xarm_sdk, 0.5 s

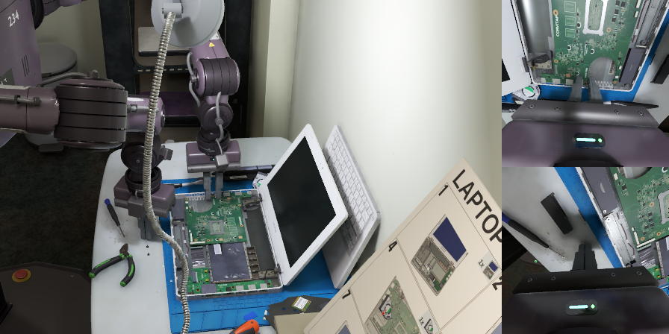R 341 44 14, 0 0 -100, 100 -9 0, 1. L 440 193 26, 0 0 -100, -94 -35 0, 12. Base. Camera 718 -893 916, -14 79 -59, 98 21 4
right.set_servo_cartesian([341.2, 43.9, 14.3, -180.0, 0.0, 84.9])
right.set_gripper_position(6)
left.set_servo_cartesian([440.5, 192.6, 25.6, -179.8, -0.1, -69.3])
left.set_gripper_position(91)
base.move(0.0, 0.0, 0.0)

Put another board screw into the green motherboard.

right.set_servo_cartesian([340.7, 44.9, 41.6, -179.9, -1.6, 84.9])
right.set_gripper_position(20)
left.set_servo_cartesian([439.3, 192.5, 61.8, -180.1, -1.0, -69.4])
left.set_gripper_position(90)
base.move(0.1, 0.0, 0.0)
